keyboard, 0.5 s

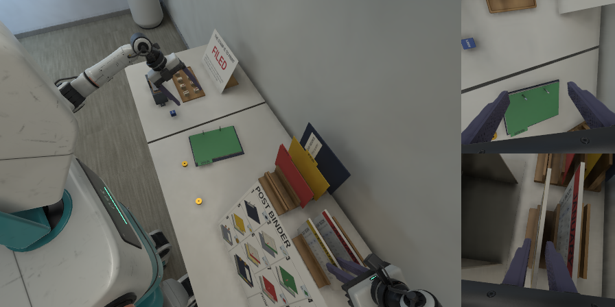R 294 735 64, -18 91 38, 91 0 41, 26. L -186 701 710, 46 89 -1, 83 -43 35, 102. Base. Camera 887, -1 86 51, 100 1 0

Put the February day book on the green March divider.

R> a1 f5 w3 x26
